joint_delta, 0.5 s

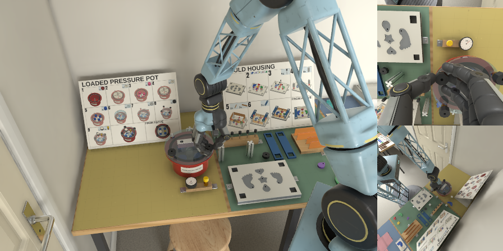R joints 26 32 1 118 0 30 -62, 570 -239 141, -1 1 -100, 80 60 0, 24, tips 0 -21 174, 30 12 174, 0 27 178, -30 14 174. Torso joints 559. Camera 137 536 974, 43 -64 -64, -85 -53 -4

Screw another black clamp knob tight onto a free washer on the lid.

R355509332502670511979485t500518493i500497500m500479494r500496500
